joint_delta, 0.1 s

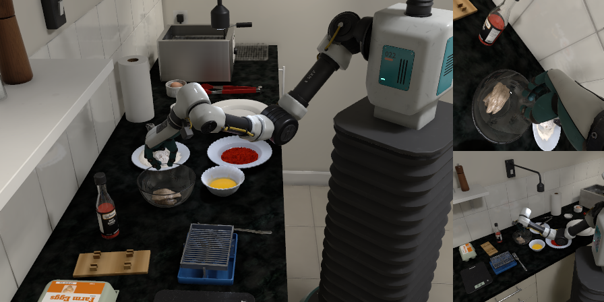R joints 35 15 84 -15 -96 28, 537 -424 115, -16 -10 -98, 73 -69 -5, 16, tips 15 31 124, 24 63 125, 6 62 125, -10 40 66, -22 38 59. Torso joints 428. Base. Camera 1228 523 818, -61 -61 -50, -70 72 -3

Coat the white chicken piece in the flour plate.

R500500500501500500509t500488502i499513502m499491492r500500500l500500500 B500500500
